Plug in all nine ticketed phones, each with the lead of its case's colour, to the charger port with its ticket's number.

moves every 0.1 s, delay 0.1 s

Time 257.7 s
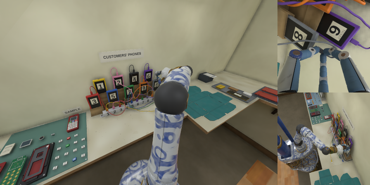C535 R537578424458543580485410540009t500479646i508503645m492503645e521543305 E474535

hold
R500502499
R500504498501500499500
R500504499
R499504500
hold
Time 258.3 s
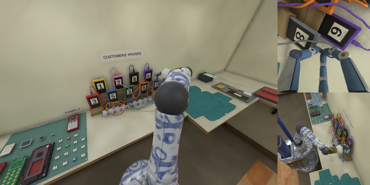C535 R537580424458542581484409539009t500479646i508503645m492503645e521543305 E474535

R499502501
R499503501
R499504501
R500507501
R500509501
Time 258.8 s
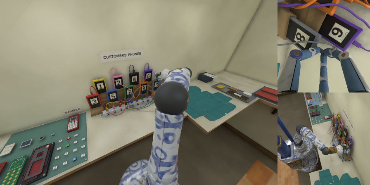C535 R537581424458542581484409539009t500480645i508504645m492505645e521543305 E474535

R500509501
hold
hold
Rt500509496m517486488
hold
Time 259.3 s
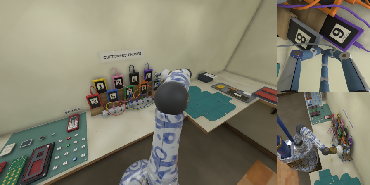C535 R537581424458541581484409538010t500483644i508508646m492508646e521543305 E474535

hold
R500500501m518486488
R500494501
R499494501
hold
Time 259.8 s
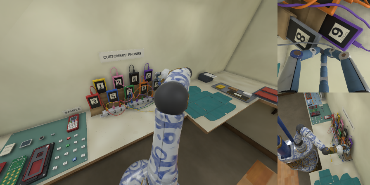C535 R537580424458542581484409539009t500480646i508504645m492504645e521543305 E474535

R500499500
hold
R501500500501500500500
R501500499505500500500
R502499499509500500500
R501500499507500500500
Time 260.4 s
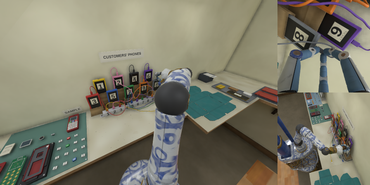C535 R537580424458539582484408535009t500479646i508503645m492503645e521543304 E474535

R500503500
hold
R500502501
R499503501
R499504501
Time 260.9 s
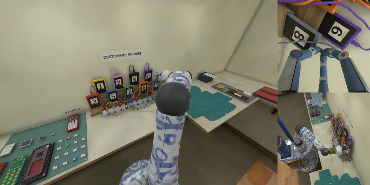C535 R537580424458535584484406531009t500479646i508503645m492504645e522542304 E474535

R499506501
R500509501
hold
hold
hold
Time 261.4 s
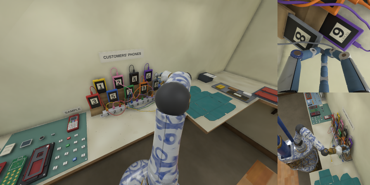C535 R537582425458534584484406530009t500481645i508506645m492506646e522543304 E474535

R500508501
R500510501498500499500
R499509501493500496500
R499507501486500493500t500510495i482487488m518486487
R500505502482500491500
R500504502481500491500e491507516
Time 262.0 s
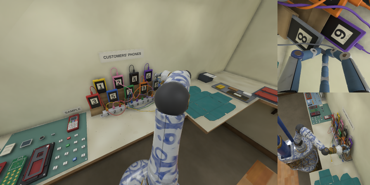C535 R537582424460543581480410538011t500484644i508509646m493509646e521543305 E474535

R500504502481500491500t500502500m518487488
R499505503482500491500t500496503i487491493m513491493
R499506502487500494500t500492504i493495496m508494496
Rt500493504i493495497m508495497
hold
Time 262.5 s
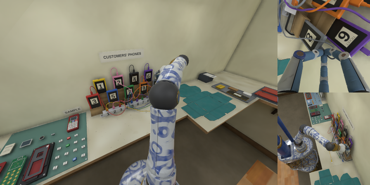C535 R538582424468568566469427561005t500489643i508506646m492506646e518546312 E474535

R500500501500500500500
R500500501i492493496m509492495
hold
Rt500501500i491495496
hold
hold
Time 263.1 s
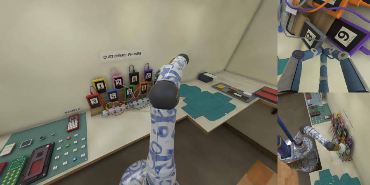C535 R538581424468568566469427561006t500485645i508504647m491504647e518546312 E474535

Rt500501499m510495495
Ri491495495
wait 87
R500502501t500499501i492496496m509496496
R500501501t500496501i499501498m501500498
Rt500491502i509506499m492506499
R500501500t500490502i513509500m487509500
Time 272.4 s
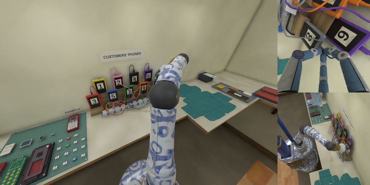C535 R538581424468569565468427561008t500484645i509504647m491504647e518546312 E474535

R501499499i513509500m486509500
R501497497i509506501m491505501
R503494494m496502500
R504491490500499499500
R509489482499496495500
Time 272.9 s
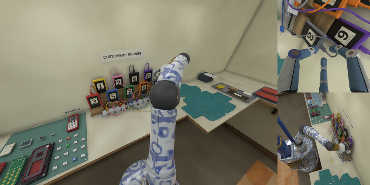C535 R539580422468569565468428561034t500475647i522513646m478512647e518546311 E474535

R513489475497491490500i499500500
R516492469495486485500
R518496467494483482500
R517501467494480482500
R516506471493479482500
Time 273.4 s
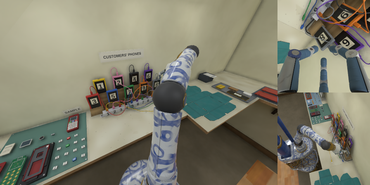C535 R546576407472580554441442556034t500475647i521513646m478513646e521544307 E474535

R514511474493478483500
R513515476492478483500
R512518478492477485500
R511521481491477486500
R510524484491477487500
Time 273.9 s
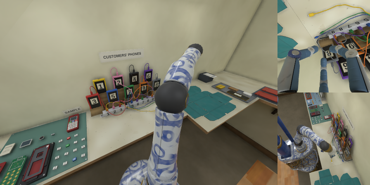C535 R553583394480592533410469530034t500475647i521513646m478513646e522544307 E474535

R508528485491476488500
R507532487490475489500
R506537490490476490500e495506513
R504544494490476491500
R502548497490476492500
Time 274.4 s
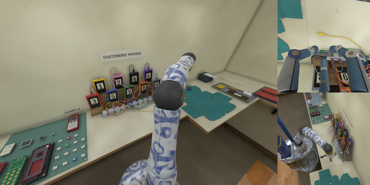C535 R558600386489599510401490492034t500475647i521513646m478513646e521546311 E474535

R500543500491481495500
R499532502494488497500
R499517502497494498500
R500505500
R500500500
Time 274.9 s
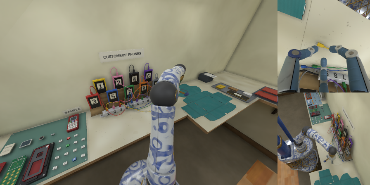C535 R558617386495600496405494468034t500475647i521513646m478513646e520550318 E474535

hold
R500501500
R500507500501499500500
R500514501501498500500
R499518501501497500500
R500518501501497500500
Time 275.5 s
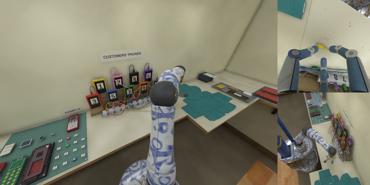C535 R558620386495600497406495467034t500475647i521513646m478513646e520550318 E474535

R500513500
R500508500
R500504499
hold
hold
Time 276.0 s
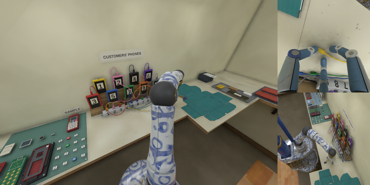C535 R558626387496600498407495464034t500475646i521513646m478513646e520550319 E474535

hold
Ri498498500m502499500
Ri496497500m504498500
hold
Ri496497500m504498500
Ri496498500m504498500
Ri496498500m504498500
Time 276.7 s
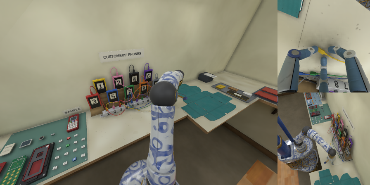C535 R558626386496600498407495464028t500475646i518510647m482511646e520550318 E474535

Ri496498500m504498500
Ri496497500m504498500
Ri496497500m504497500
Ri496497500m504497500
Ri495498500m504497500
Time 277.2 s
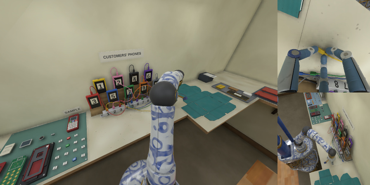C535 R558626386496600498407495464020t500475646i512507647m487508647e520550318 E474535

Ri495498500m502499500
Rt500504499i495498497m505497497
Rt500506498i493496495m508496495
hold
Ri494496496m506496496
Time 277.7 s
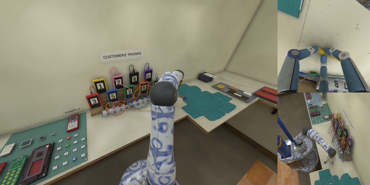C535 R558626386496600498407495464016t500475646i509505647m489506646e520550318 E474535

Rt500507498i492495496m508495496
R499500500t500508497i491495495m509495495
R499499500t500509497i490494494m510494494
R500498500t500510496i489494493m511493493
R500497500t500509497i490494494m510494495
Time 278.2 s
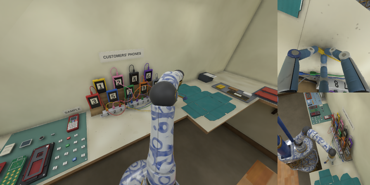C535 R558626386496600498407495464015t500476646i509505646m490506646e520550318 E474535

R500494500
R500490500t500507498i489495494m511495495
R500488500t500508497i487494493m512494493
R500488500t500509496i486494492m513494492
R500492499t500510495i485493491m514493491
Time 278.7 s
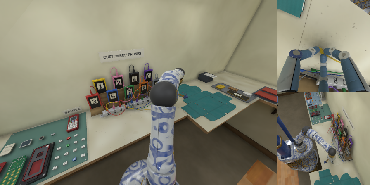C535 R558622387495600498407495464010t500479646i508503645m491504645e520549318 E474535

Rt500511495i484492490m515493491
Rt500512495i483492490m516492490
Rt500513494i482491489m517492489
R500497500500501501500
R498486498502507502500
